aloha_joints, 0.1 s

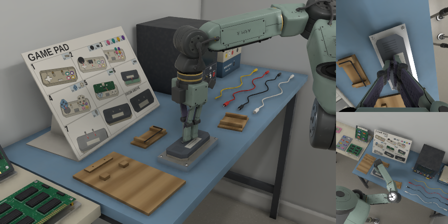R joints 71 113 -82 128 -67 82 163, 588 -18 52, 0 0 -100, -96 28 0, 5. Torso joints 570. Base. Camera 152 703 487, 52 -75 -41, -82 -57 0
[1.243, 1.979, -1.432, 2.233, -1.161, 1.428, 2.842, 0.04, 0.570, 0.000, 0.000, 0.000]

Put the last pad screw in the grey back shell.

[1.244, 1.979, -1.430, 2.232, -1.159, 1.429, 2.841, 0.17, 0.570, 0.000, 0.000, 0.000]
